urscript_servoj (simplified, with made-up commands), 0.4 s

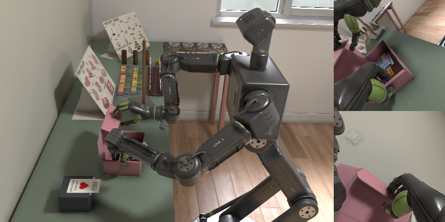R joints 86 17 -117 109 -10 -98 115, 557 -21 974, 80 -3 -60, 60 -3 80, 32, tips 15 26 124, 20 72 125, 4 74 125, -13 68 122, -28 70 109. L joints 58 30 -59 72 92 -73 -66, 530 107 837, 6 -1 -100, 9 100 0, 4, tips 17 -39 123, 22 -58 126, 4 -58 124, -13 -57 122, -29 -56 110. Torso joints 408. Base. Camera 379 1283 1755, -1 -87 -49, -100 -1 4
right: servoj([1.5005, 0.2889, -2.0375, 1.9068, -0.1780, -1.7121, 2.0140])
right: rq_move(170)
right: set_thumb([0.015, 0.026, 0.124])
right: set_index([0.020, 0.072, 0.125])
right: set_middle([0.004, 0.074, 0.125])
right: set_ring([-0.013, 0.068, 0.122])
right: set_little([-0.028, 0.070, 0.109])
left: servoj([1.0182, 0.5171, -1.0373, 1.2567, 1.6010, -1.2735, -1.1524])
left: rq_move(245)
left: set_thumb([0.017, -0.039, 0.123])
left: set_index([0.022, -0.058, 0.126])
left: set_middle([0.004, -0.058, 0.124])
left: set_ring([-0.013, -0.057, 0.122])
left: set_little([-0.029, -0.056, 0.110])
set_torso([0.408])
set_base([0.000, 0.000, 0.0000])

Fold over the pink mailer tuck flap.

right: servoj([1.4883, 0.2923, -2.0249, 1.8913, -0.1370, -1.6754, 1.9993])
right: rq_move(167)
right: set_thumb([0.015, 0.024, 0.124])
right: set_index([0.022, 0.074, 0.125])
right: set_middle([0.005, 0.070, 0.125])
right: set_ring([-0.012, 0.071, 0.122])
right: set_little([-0.028, 0.072, 0.109])
left: servoj([1.0182, 0.5178, -1.0376, 1.2583, 1.5999, -1.2741, -1.1496])
left: rq_move(255)
left: set_thumb([0.019, -0.067, 0.108])
left: set_index([0.020, -0.039, 0.117])
left: set_middle([0.005, -0.051, 0.121])
left: set_ring([-0.013, -0.054, 0.120])
left: set_little([-0.028, -0.056, 0.110])
set_base([0.000, 0.000, 0.0002])
